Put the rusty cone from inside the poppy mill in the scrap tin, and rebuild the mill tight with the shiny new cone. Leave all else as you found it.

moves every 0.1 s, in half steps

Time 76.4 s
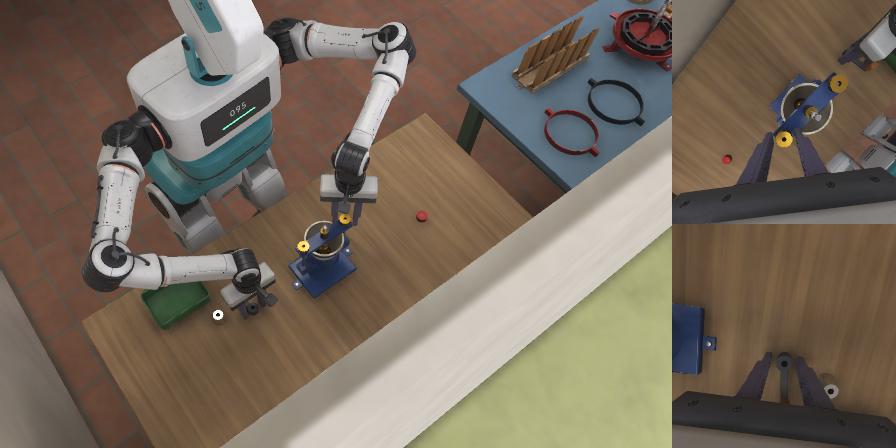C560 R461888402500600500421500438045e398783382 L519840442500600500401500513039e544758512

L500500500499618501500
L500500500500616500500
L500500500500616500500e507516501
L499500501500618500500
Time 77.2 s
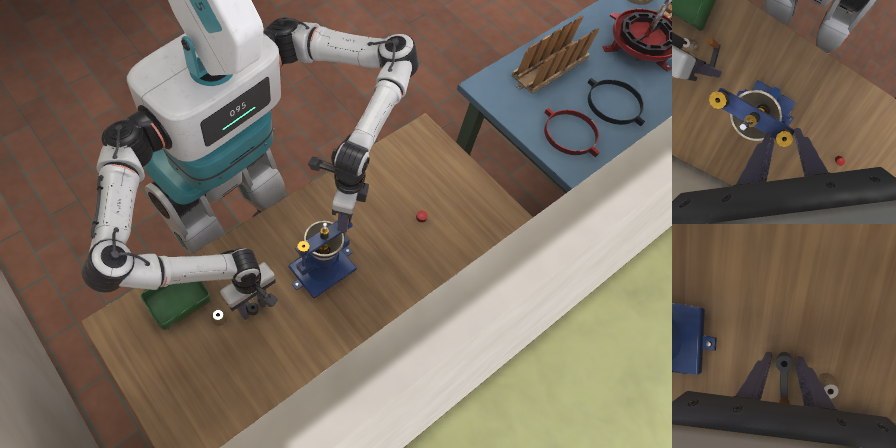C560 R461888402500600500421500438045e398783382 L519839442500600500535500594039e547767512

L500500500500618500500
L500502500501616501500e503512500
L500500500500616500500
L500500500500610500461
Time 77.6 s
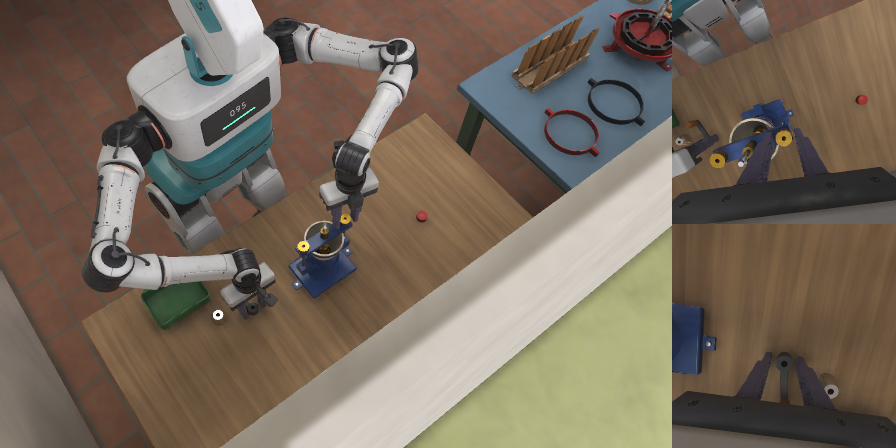C560 R461888402500600500421500438045e399783382 L519839442500600500595500532039e548770512

L500500500500568500500
L500500500500522500500
hold
L500500500500500500500
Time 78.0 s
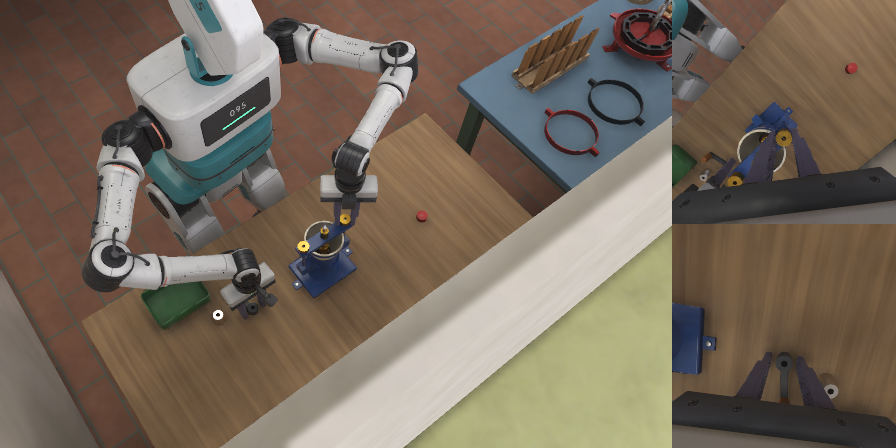C560 R461888402500600500421500438045e398783382 L519839442500600500600500502026e548771512

L500500500
L500500500500492500500
L500500500500452500500
L500500500500408500500e497484503
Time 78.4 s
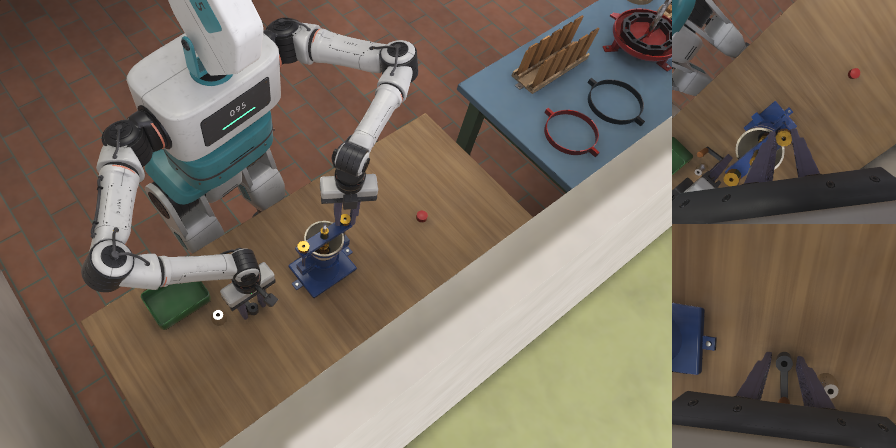C560 R461888402500600500421500438045e398783382 L519839442500600500598500518026e548771512

L500498500500390500500
L500498500500386500500
L500498500500386500500
L500498500501386499500e493480499
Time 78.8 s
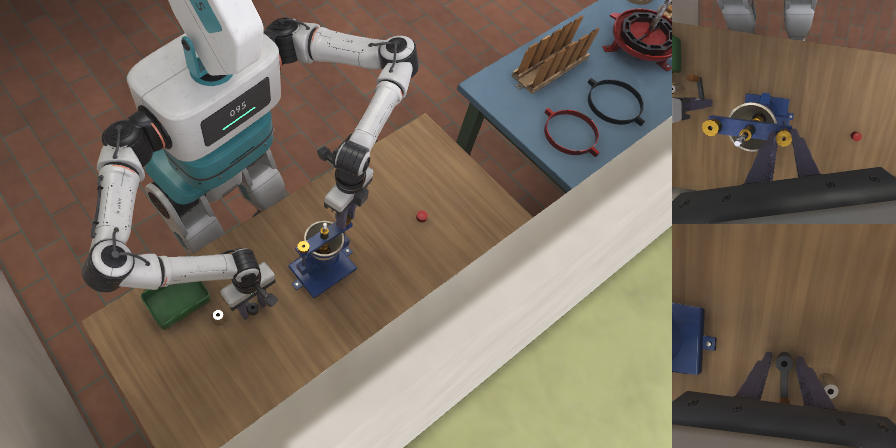C560 R461888402500600500421500438045e398783382 L519839442500600500551500586026e547768512

L499498499501386499500
L499498499500386500500
L499496499500386500500
L499496499500386500500e492476500
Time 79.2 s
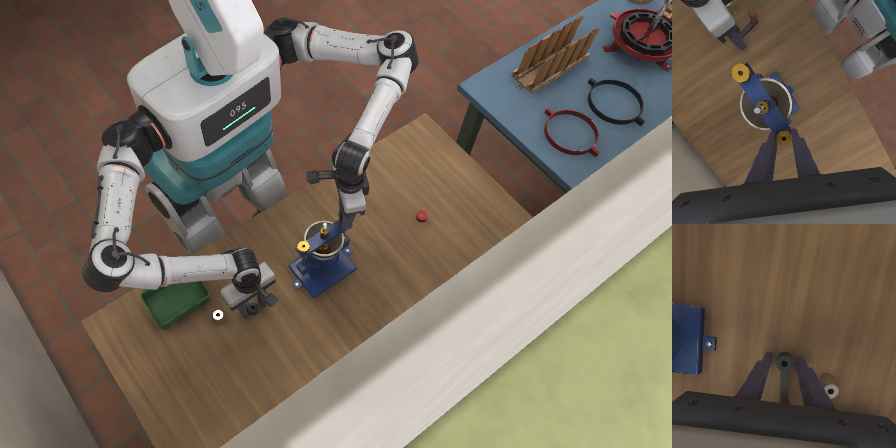C560 R461888402500600500421500438045e398783382 L519839443500600500467500595026e546764513

L499496499500386500500
L499496499500386500500
L499496499500386500500
L499496499500386500500e487474496
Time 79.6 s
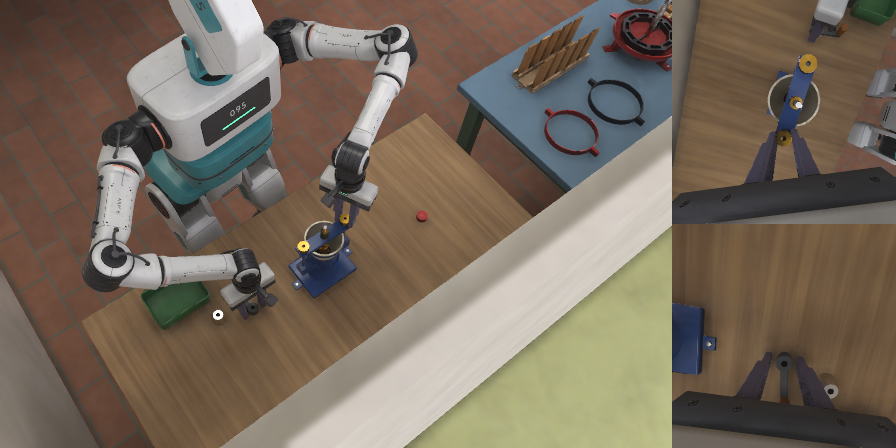C560 R461888402500600500421500438045e398783382 L519839443500600500407500536026e545760513

L500494497501386501500
L500494497501384501500
L500494497500384500500
L500494497500386500500e482470499
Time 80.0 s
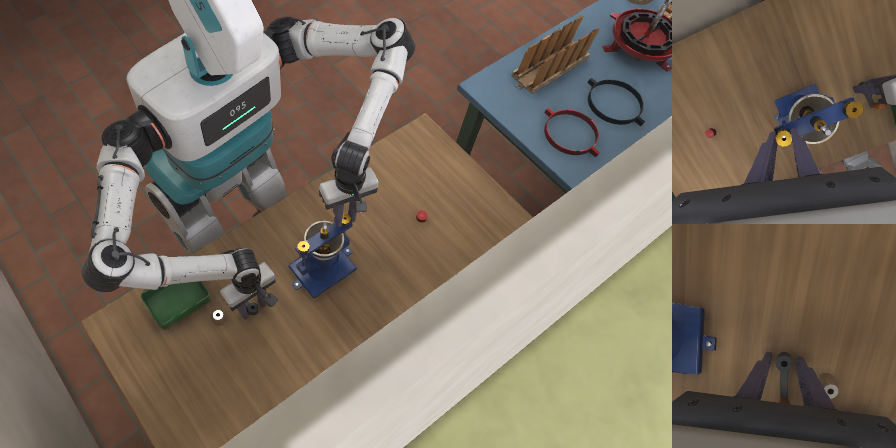C560 R461888402500600500421500438045e399783382 L519839443500600500413500451026e542755512

L500494497500386500500
L500494497501386499500
L500492497501386499500
L501492499500394500500
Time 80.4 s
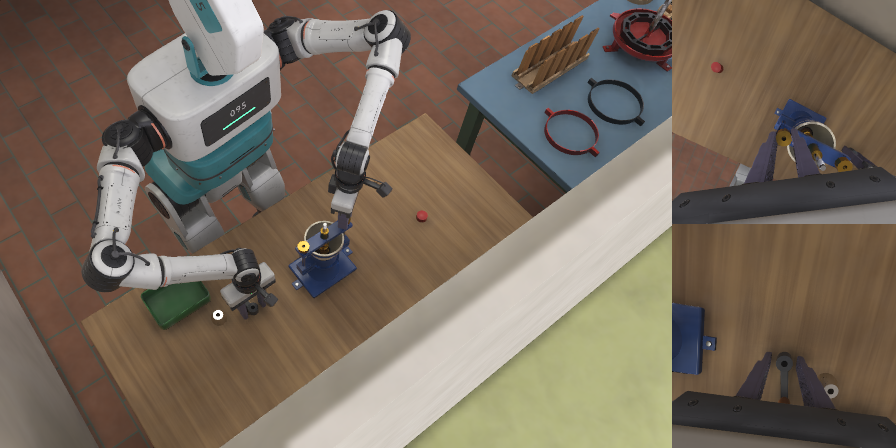C560 R461888402500600500421500438045e398783382 L519839443500600500470500404026e538749512

L500500500500434500500
L500502500500478500500
hold
hold
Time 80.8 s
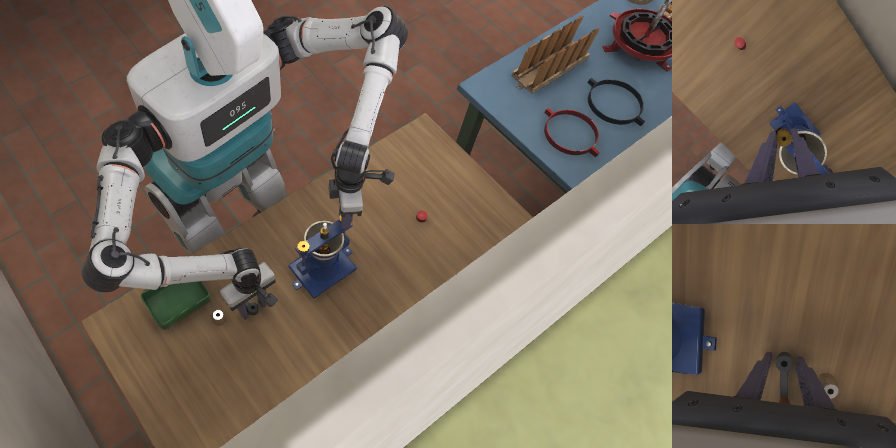C560 R461888402500600500421500438045e398783382 L519838442500600500510500401026e536747512

R500484500 L500482500
R500462500 L501464501
R500436500 L507452507500506500500
R501416501 L516456513501512499500
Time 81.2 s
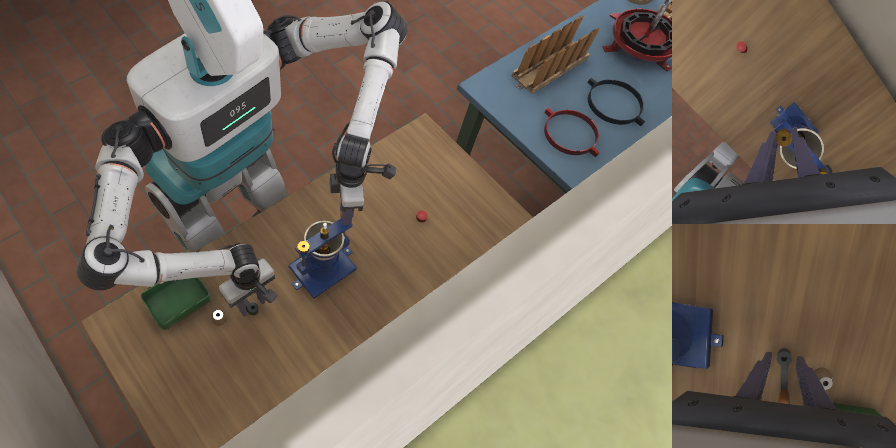C560 R461880401501600500421500438045e396780382 L520832443500600500508500400026e536745514

R506404503501504501500e487454507 L530488524500520500500
R511400508501510501500e494450509 L544526535500528500500
R526402517501518501500 L554558542501540501500
R538408524500526500500 L557574542500552500500
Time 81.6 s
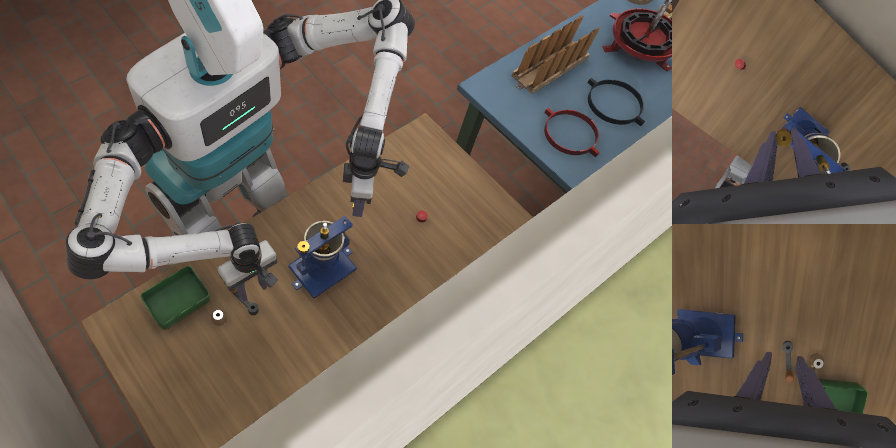C560 R464858404501600500417501445045e394770384 L529835450499600500486500401026e542748521

R548414531499530501500 L555582541500558500500
R554418537500530503500 L554582542500560500500e531546531
R557422539501532501500 L552582541499562499500
R560424539501532499500e555454527 L552584541499564499500
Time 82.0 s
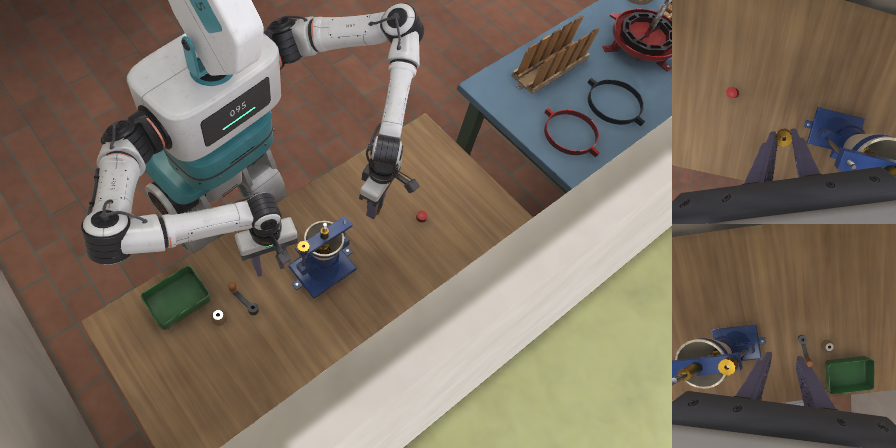C560 R475840411500600500406500466045e405760388 L541854459499600500444500417026e550759529

R562428542500530500500e560454534 L551584539500562500500e530562532
R562438542500528500500e562462537 L550584538500558500500e528578537
R560460539500522500500 L548588537499550499500
R550484532500516500500 L543586534499542499500
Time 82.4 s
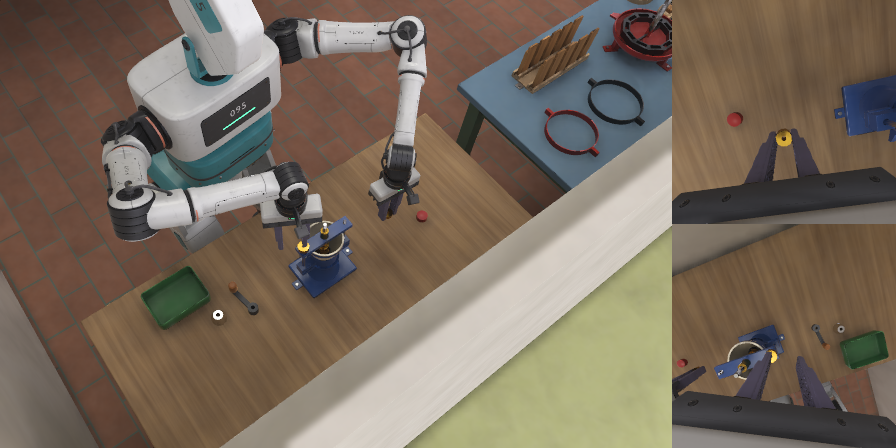C560 R489826420499600500401499486045e419752395 L552873468499600500414500449026e555774536

R533524521501510499500 L528572523500530500500
R516556510501506499500 L514558511500518500500
R504562501 L506538503e503532497
R500552500 L500522500500502497500e503528506
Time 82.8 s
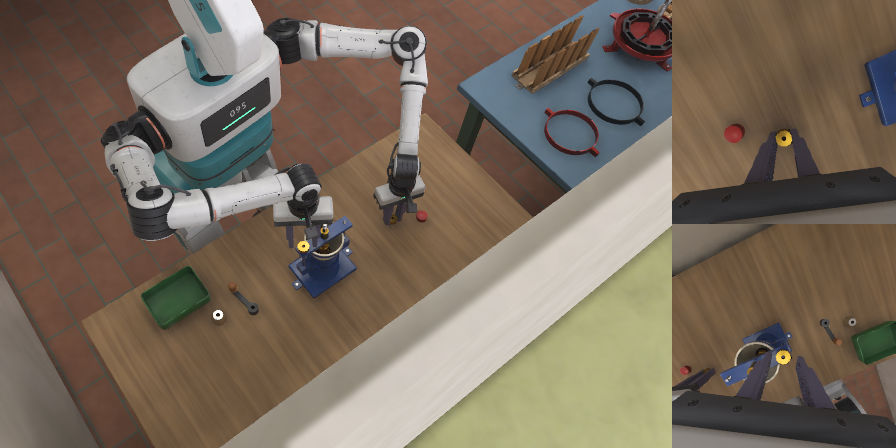C560 R494835423499600500400499492045e425755396 L556887471499600500407500463026e557782536

R500536500 L500510500e501516504
R499522499 Le500502500
R499510499
hold
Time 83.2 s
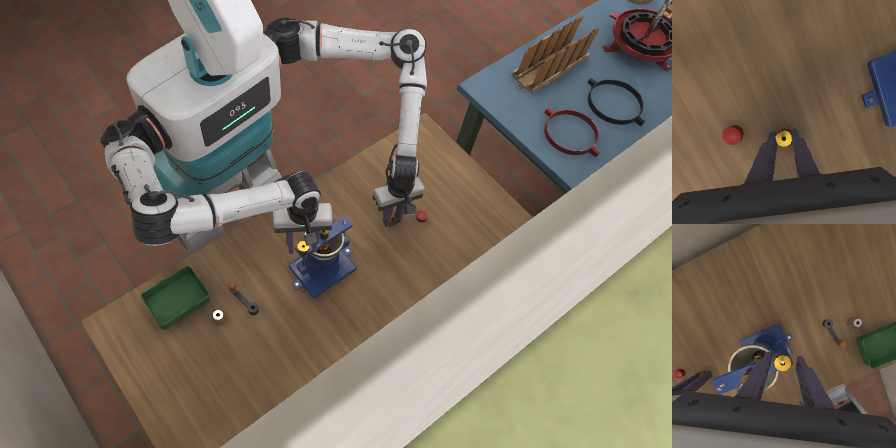C560 R493841423500600500400500491045e426757395 L556888471500600500407500463026e557784537

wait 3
R503500500
R504500501500500500460 L500502500500500500517
R503500503500500500460
R501500501500500500460
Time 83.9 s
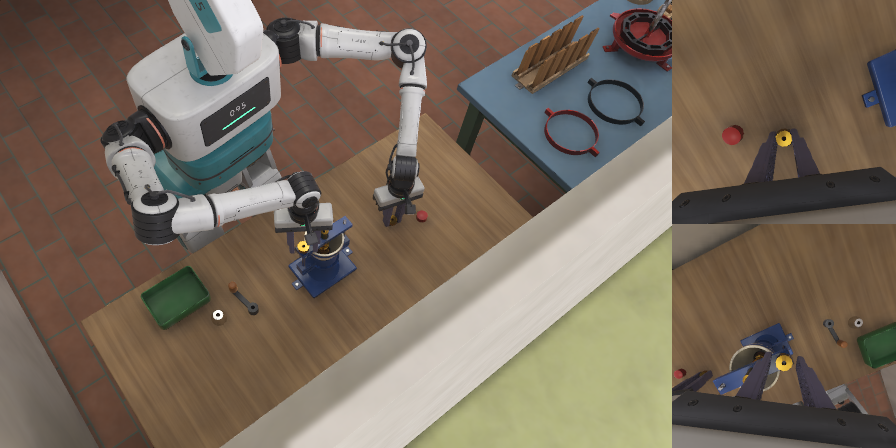C560 R494841424500600500400500491043e426757396 L556888471500600500407500464026e557784537

R500500500500500500460
R500500500500500500490
R500500500500500500490
R500500500500492500490
